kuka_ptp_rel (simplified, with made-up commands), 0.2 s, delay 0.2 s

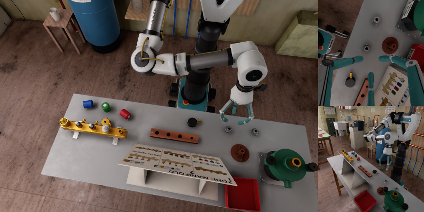R joints 59 12 -80 117 53 -101 102, 439 134 153, 15 11 -98, 98 -10 14, 46, tips 0 -29 200, 25 15 200, -25 15 199. Torso joints 471. Base. Camera 825 -108 947, -44 -9 -89, -18 98 -2

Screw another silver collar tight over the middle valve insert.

PTP_REL {A1 -0.65, A2 -2.20, A3 -2.27, A4 -5.89, A5 0.82, A6 2.02, A7 -6.27}
